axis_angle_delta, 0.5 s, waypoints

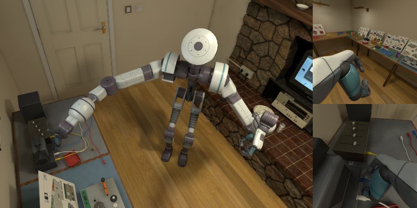R 801 -824 816, 54 -10 -83, -74 -53 -41, 0, tips 22 44 133, 27 69 137, 9 56 79. L 601 409 1117, 16 -56 -82, -96 -27 0, 14, tips 24 -34 133, 26 -83 135, 8 -54 93. Base. Camera 1554 66 2218, -72 -16 -68, -29 96 7

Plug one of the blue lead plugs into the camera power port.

right position: 0.5 -0.5 0.0; rotation: 0.44 -0.90 -0.03 0.1; thumb: 0.6 2.0 -1.1; index: 0.5 -2.2 -1.5; middle: 0.0 0.0 0.0
left position: 0.1 -0.1 0.0; gripper: 1.4; thumb: 0.0 0.0 0.0; index: 0.0 0.0 0.0; middle: 0.0 0.0 0.0
